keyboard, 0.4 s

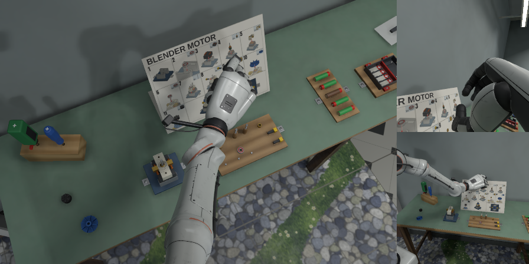R 70 831 538, 1 63 77, 54 -66 53, 10, tips 24 44 155, 25 89 156, 9 62 106, -14 57 94, -30 55 85. Base. Camera 1928, 0 92 40, 100 0 0

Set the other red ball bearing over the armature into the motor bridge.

> d69 f37 s25 k9 e13 l2 x1
